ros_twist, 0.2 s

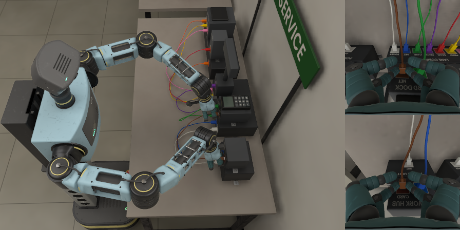R 624 -95 131, 32 0 -95, 0 100 0, 17, tips 19 -17 109, 19 17 109, -19 14 129, -19 -13 129. L 622 135 135, 30 -3 -95, 1 100 -2, 17, tips 19 17 109, 19 -16 109, -19 -13 129, -19 14 129. Base. Camera 415 -576 1270, 2 53 -85, 100 -2 1

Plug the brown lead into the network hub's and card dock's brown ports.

right_twist: {linear: {x: 0.000, y: 0.000, z: 0.000}, angular: {x: 0.00, y: 0.00, z: 0.00}}
right_gripper: {position: 0.018}
right_thumb: {thumb_x: 0.000, thumb_y: 0.000, thumb_z: 0.000}
right_index: {index_x: 0.000, index_y: 0.000, index_z: 0.000}
right_middle: {middle_x: 0.000, middle_y: 0.102, middle_z: 0.023}
right_ring: {ring_x: 0.000, ring_y: -0.104, ring_z: 0.023}
left_twist: {linear: {x: 0.000, y: 0.000, z: 0.000}, angular: {x: 0.00, y: 0.00, z: 0.00}}
left_gripper: {position: 0.017}
left_thumb: {thumb_x: 0.000, thumb_y: 0.000, thumb_z: 0.000}
left_index: {index_x: 0.000, index_y: 0.000, index_z: 0.000}
left_middle: {middle_x: 0.000, middle_y: 0.000, middle_z: 0.000}
left_ring: {ring_x: 0.000, ring_y: 0.000, ring_z: 0.000}
cmd_vel: {linear: {x: 0.000, y: 0.000}, angular: {z: 0.00}}
